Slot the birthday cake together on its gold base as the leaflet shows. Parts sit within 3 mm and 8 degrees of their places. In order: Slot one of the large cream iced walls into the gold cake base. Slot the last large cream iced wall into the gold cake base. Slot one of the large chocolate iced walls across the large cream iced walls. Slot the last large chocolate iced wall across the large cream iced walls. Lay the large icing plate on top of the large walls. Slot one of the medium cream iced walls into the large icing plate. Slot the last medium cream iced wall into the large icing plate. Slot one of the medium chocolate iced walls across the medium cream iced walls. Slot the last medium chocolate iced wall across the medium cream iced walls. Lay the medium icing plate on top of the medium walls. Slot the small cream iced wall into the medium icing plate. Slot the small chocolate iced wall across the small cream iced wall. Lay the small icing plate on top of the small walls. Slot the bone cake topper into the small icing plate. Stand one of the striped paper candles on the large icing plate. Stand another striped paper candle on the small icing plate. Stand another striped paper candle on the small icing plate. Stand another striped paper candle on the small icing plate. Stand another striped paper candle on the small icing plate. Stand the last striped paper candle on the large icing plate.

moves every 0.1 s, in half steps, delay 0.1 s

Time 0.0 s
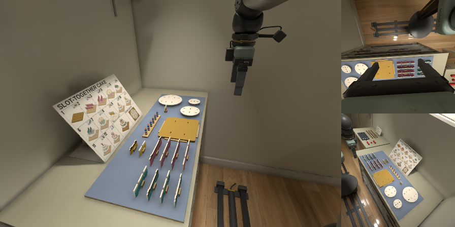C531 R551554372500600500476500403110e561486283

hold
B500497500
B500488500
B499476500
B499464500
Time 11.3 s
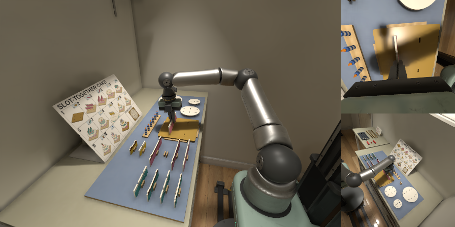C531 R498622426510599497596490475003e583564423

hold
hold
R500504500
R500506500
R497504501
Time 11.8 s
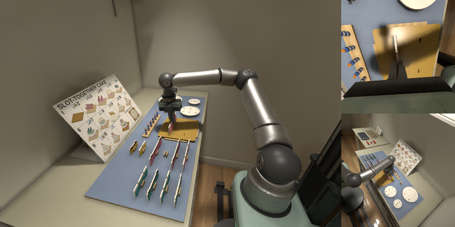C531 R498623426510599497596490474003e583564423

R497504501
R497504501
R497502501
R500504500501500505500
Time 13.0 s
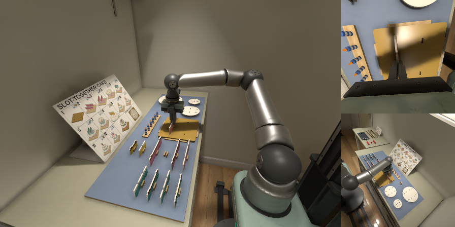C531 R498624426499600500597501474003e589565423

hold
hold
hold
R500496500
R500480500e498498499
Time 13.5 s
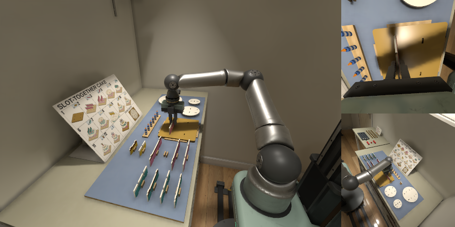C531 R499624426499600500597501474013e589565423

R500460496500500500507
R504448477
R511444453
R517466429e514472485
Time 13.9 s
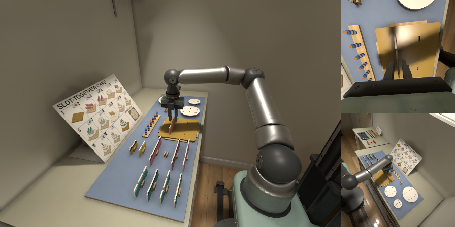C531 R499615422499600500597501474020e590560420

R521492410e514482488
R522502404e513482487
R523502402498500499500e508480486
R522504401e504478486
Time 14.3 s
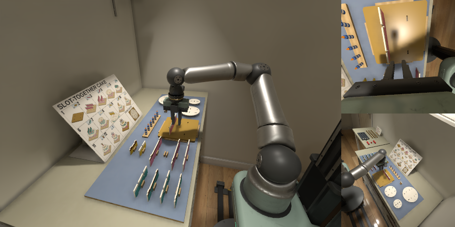C531 R504612402499600500597501474020e594555417

R522504401e499478486
R523504402e494478487
R521504406e489476487
R517514420e486482489
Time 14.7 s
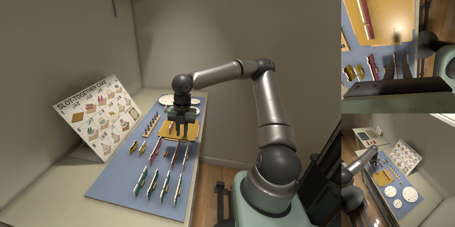C531 R509613381500600500597500474020e593550414

R512522440e484490495
R509524466
R503522488
R499514497
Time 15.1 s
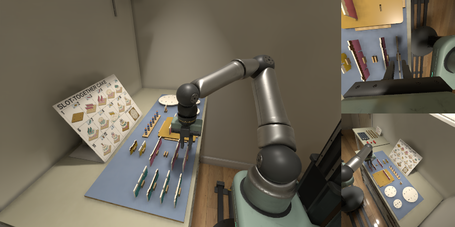C531 R512618369500600500597500474020e590548413

hold
hold
hold
R500514500
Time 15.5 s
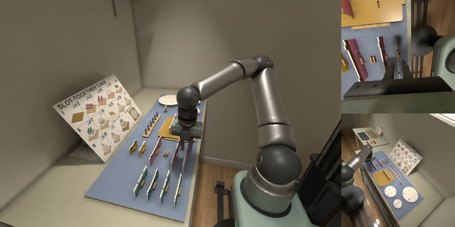C531 R511619369500600499597500474020e590549413

R502530501501500498500
R502532501
R500524500
R500512500
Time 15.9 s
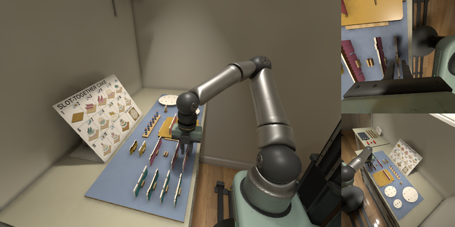C531 R512625369501600500597499474020e588549414

R500504500
hold
R500500500500500500480
hold
hold
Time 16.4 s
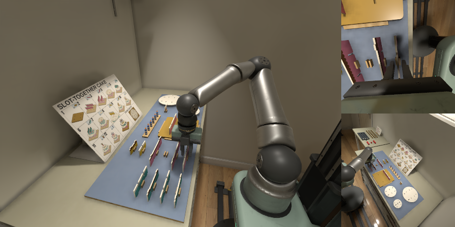C531 R512626369501600500597499474004e588549414

hold
R500488500
R500468500
R502456520
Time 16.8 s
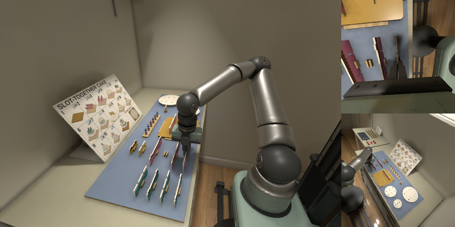C531 R512624369501600500597499474003e589549413

R504458556499500497500
R507472583499500495500e535526512
R507488597499500495500
R508498605499500495500
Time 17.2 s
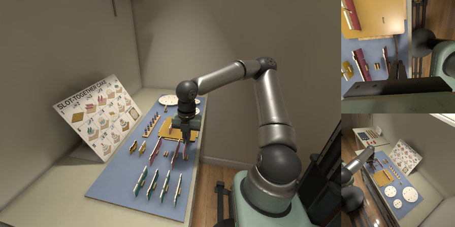C531 R512616380502600499597497474003e595551414

R508502605499500495500
R506504604501500494500e512524512
R508502605501500494500e506524513
R507508595500500496500
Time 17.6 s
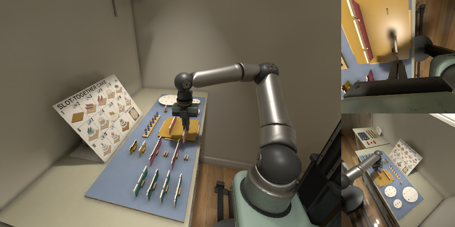C531 R514616406507600497596492474003e600559418

R505518577500500496500
R503524550
R502526524
R500520507
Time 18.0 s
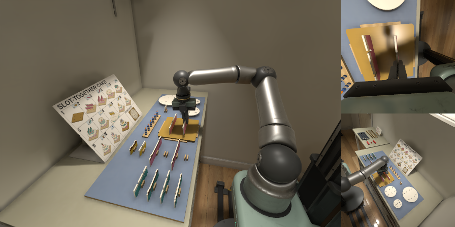C531 R515620420510599497596490474003e600562419

hold
hold
hold
hold
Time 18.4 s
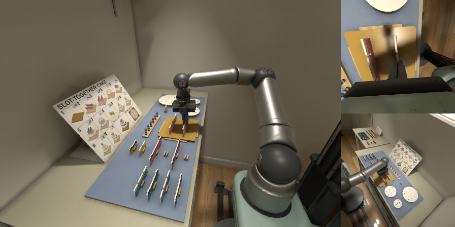C531 R515622421510599497596490474003e600563420

R501504498
R501506498
R498506499
R497502501
R495504501
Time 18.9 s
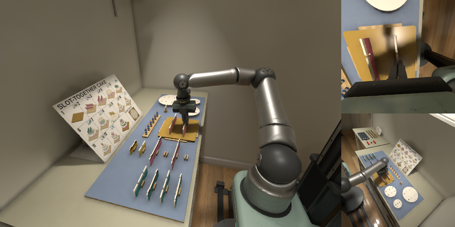C531 R516623421510599497596490475003e600563420

hold
R500504500501500505500
R503504499503500511500e526514499
R503506499503500514500
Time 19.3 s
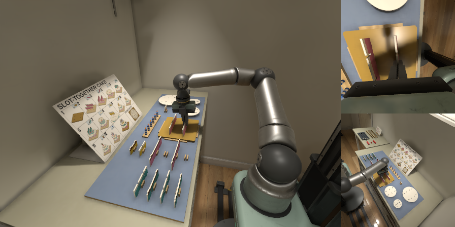C531 R515623421507600498596492474003e602564420

R503504499503500514500
hold
R501502498
hold
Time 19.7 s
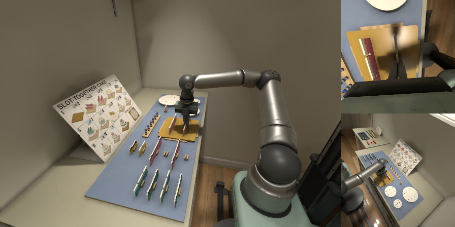C531 R516624421500600500597500474003e606566419

hold
R500502500500500500510
hold
hold
hold
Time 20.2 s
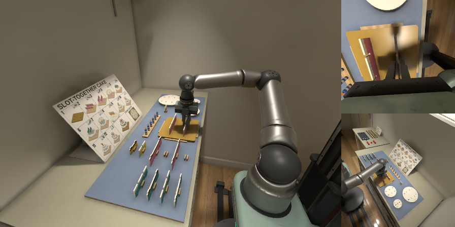C531 R516624421500600500597500474013e606566419

R500490500
R500472500
R493454491500500500507
R479442473e476472493
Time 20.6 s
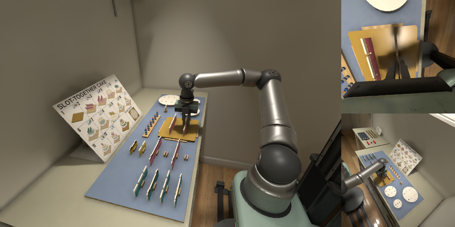C531 R516620421500600500597500474013e606563418

R459452455e460472497
R446480438e442476500
R436500427e431480503
R434504423e425482502
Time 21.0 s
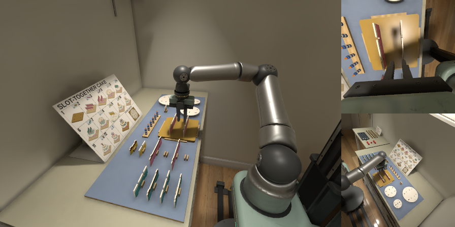C531 R506612410500600500597500474020e594557418

R436504424e424482499
R436504424e422482493
R436502424e420484490
R435502426e419488487
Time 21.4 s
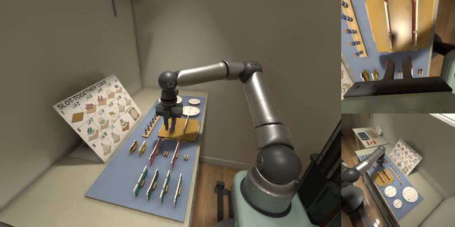C531 R491613393500600500597500474020e576553417

R444508434e427492487
R455520447e441500490
R471524467
R486524485
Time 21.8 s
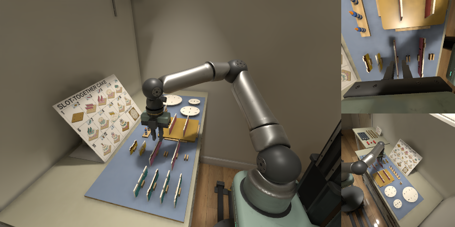C531 R481615380500600500597500474020e564552415

R496518495
R500508500
hold
hold
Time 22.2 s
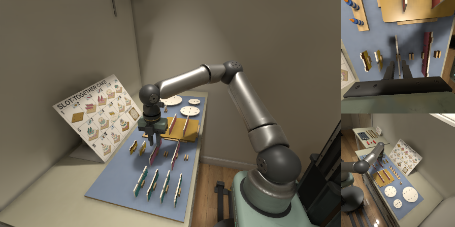C531 R479619378500600500597500474020e561553414

hold
R502516501
R502532501
R500534500
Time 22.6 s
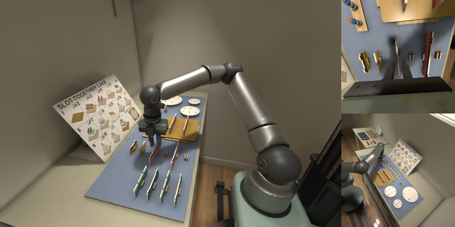C531 R479623378500600500597500474020e561554415

R501526498
R500514500
R500504500
hold
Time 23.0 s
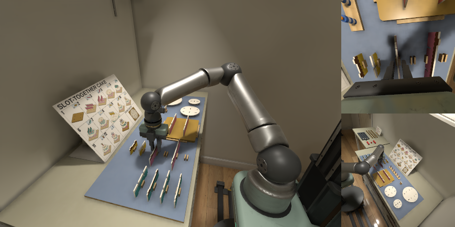C531 R479626378500600500597500474020e560555416

R500500500500500500480
hold
hold
hold
R500496500
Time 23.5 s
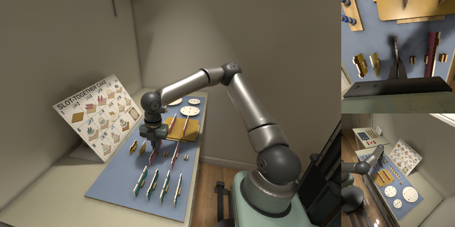C531 R479626378500600500597500474003e560555416

R500480500e504498500
R502460504500502500500e511490497
R508446514500512500500e523478493
R514440527500524500500e534472490
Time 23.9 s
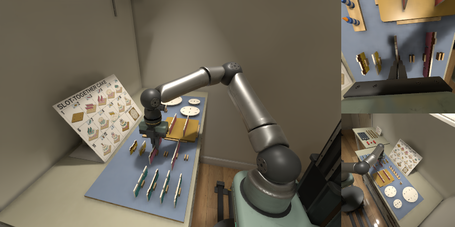C531 R479622378500600500597500474003e562554415

R520450537500530500500
R522464541500534500500
R524478542500536500500
R526486543500534500500
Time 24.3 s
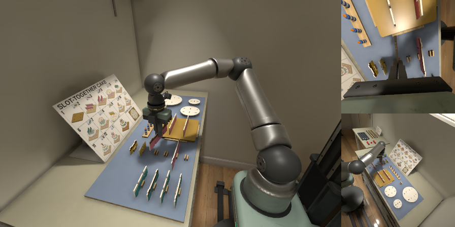C531 R484610387499600500587500450003e572547412

R526492543500534500500
R524496542501536498500e530494497
R522498541501536498500
R522498541500534500500
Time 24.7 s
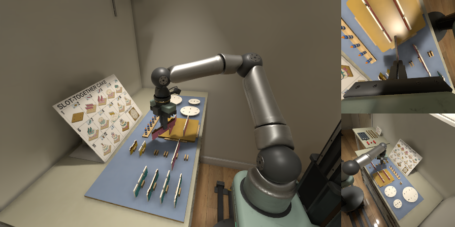C531 R489608397500600500570500429003e579545411

R525496540500534500500
R524498542500534500500
R522498541500534500500
R522498541500536500500
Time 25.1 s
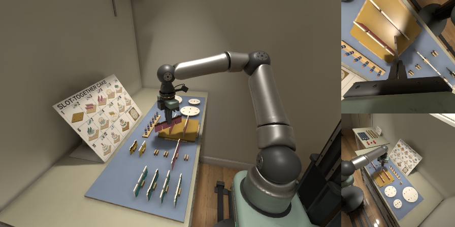C531 R495608406500600500549500413003e586543409

R523498539500536500500e520496493
R521498538500534500500
R522498541500534500500
R522496541500534500500
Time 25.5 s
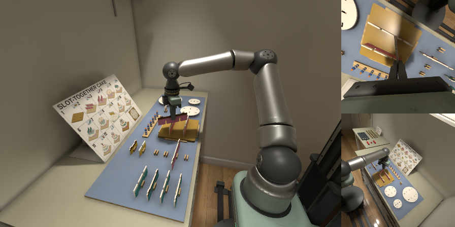C531 R500607415500600500523500403003e590541407

R524498542500536500500
R523498539501536498500
R525498540501534498500e512496495
R522500541500532500500
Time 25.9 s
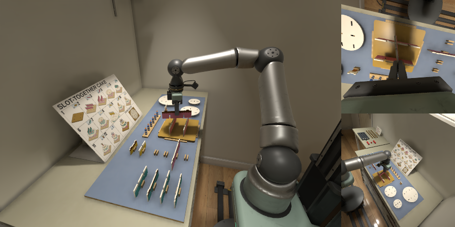C531 R505607424500600500495500400003e593539405

R521510538500530500500
R516518528500524500500
R509522517500512500500
R503522507500504500500
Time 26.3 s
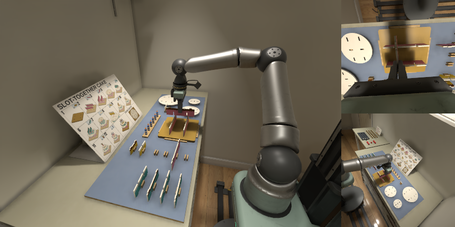C531 R509610431500600500475500403003e595540405

R500514500
hold
hold
hold
hold
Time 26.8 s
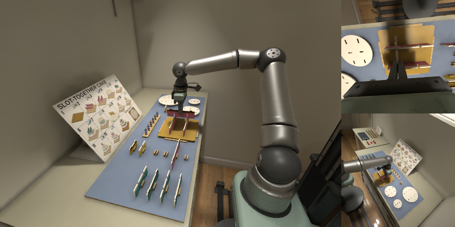C531 R509612432500600500475500403003e595540406

R501506498
R501514498
R501522498
R500526500
R499522502e504512509
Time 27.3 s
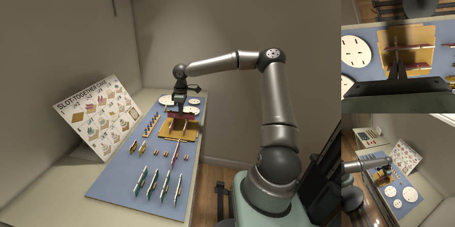C531 R509615431500600500475500403003e595541406

R501518503
R501512503
R500510504
R500510504
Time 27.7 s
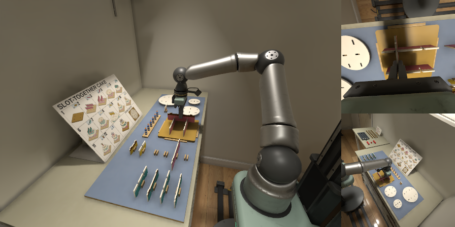C531 R509618432500600500475500403003e595543408

R501512503
hold
hold
R501502503
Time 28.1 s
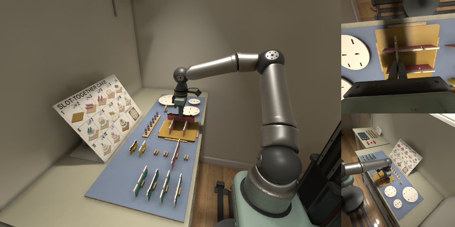C531 R509618432499600500475500403003e595543408

R499494502
R499492502
R501494503
hold
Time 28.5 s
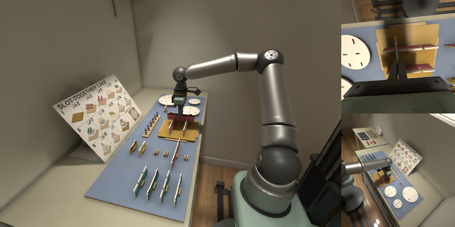C531 R509617432500600500475500403003e595542407

hold
hold
R500504500502500501500
R502508501
R502508501
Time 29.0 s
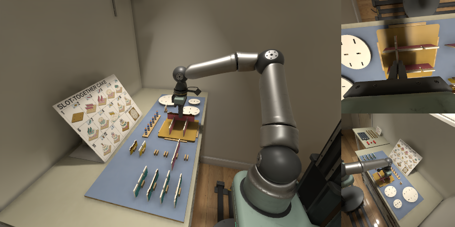C531 R509618432500600500475500403003e595542407

R502510501
R500508500
R500506500
R499506502
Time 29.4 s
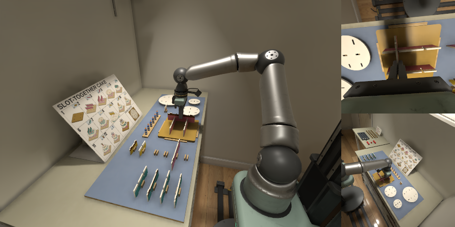C531 R510619432500600500475500403003e595542407

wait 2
R497508501
hold
R497512501
R497516501
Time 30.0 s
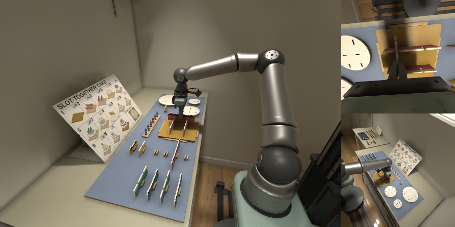C531 R510619432500600500475500403003e595542407

hold
hold
hold
R497508501
R497512501
